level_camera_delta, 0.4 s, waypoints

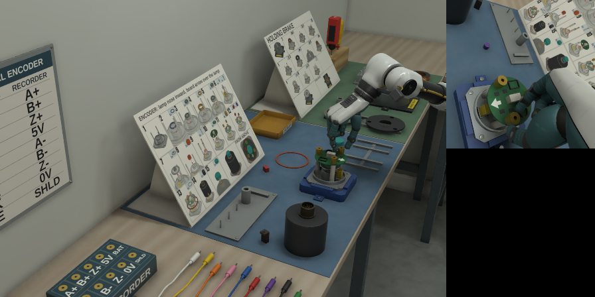R 315 682 1329, 0 100 1, -96 0 -28, 10, tips 15 29 124, 16 65 125, 6 44 69, -10 40 62, -21 39 56. Base. Camera 797, 0 46 89, 100 0 0

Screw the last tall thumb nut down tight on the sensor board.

R501500500499404499501t500500500i499500500m500500503r500500503l500500503 B500500500
